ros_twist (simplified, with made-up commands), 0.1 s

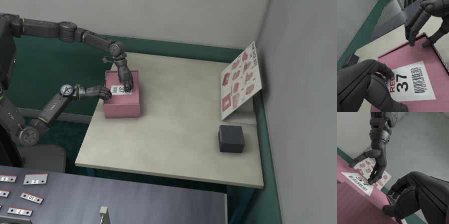R 556 -54 919, 76 -5 -65, 65 -4 76, 22, tips 13 22 105, 18 57 106, 4 56 105, -11 57 102, -23 58 92. L 640 29 915, -3 7 -100, -36 93 8, 65, tips 12 -1 104, 17 -78 105, 4 -80 105, -11 -78 102, -23 -79 90. Base. Camera 616 -1285 2045, 15 69 -71, 99 -16 6

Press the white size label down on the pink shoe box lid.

right_twist: {linear: {x: 0.000, y: 0.000, z: 0.000}, angular: {x: 0.00, y: 0.00, z: 0.00}}
right_gripper: {position: 0.030}
right_thumb: {thumb_x: 0.000, thumb_y: 0.000, thumb_z: 0.000}
right_index: {index_x: 0.000, index_y: 0.000, index_z: 0.000}
right_middle: {middle_x: 0.000, middle_y: 0.000, middle_z: 0.000}
right_ring: {ring_x: 0.000, ring_y: 0.000, ring_z: 0.000}
right_little: {little_x: 0.000, little_y: 0.000, little_z: 0.000}
left_twist: {linear: {x: 0.012, y: 0.098, z: 0.003}, angular: {x: 0.00, y: 0.00, z: 0.00}}
left_gripper: {position: 0.066}
left_thumb: {thumb_x: 0.000, thumb_y: 0.000, thumb_z: 0.000}
left_index: {index_x: 0.000, index_y: 0.000, index_z: 0.000}
left_middle: {middle_x: 0.000, middle_y: 0.000, middle_z: 0.000}
left_ring: {ring_x: 0.000, ring_y: 0.000, ring_z: 0.000}
left_little: {little_x: 0.000, little_y: 0.000, little_z: 0.000}
cmd_vel: {linear: {x: 0.000, y: 0.000}, angular: {z: 0.00}}
